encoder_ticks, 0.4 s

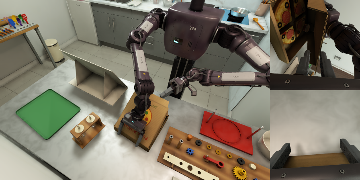R joints 88 -2 -114 46 -48 -15 -39, 732 2 51, 60 0 -80, 0 -100 0, 103. L joints 73 60 -115 136 29 -46 -17, 467 49 159, 82 -46 -35, 40 1 92, 20. Torso joints 751. Base. Camera 974 202 750, -57 -38 -73, -56 83 0
3045,2022,757,2569,1502,1877,1601,103,2877,2726,737,3600,2380,1527,1851,20,751,0,0,2048

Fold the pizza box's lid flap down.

3047,2023,757,2571,1501,1877,1601,103,3037,2722,879,3617,1762,1550,2452,11,750,0,0,2048
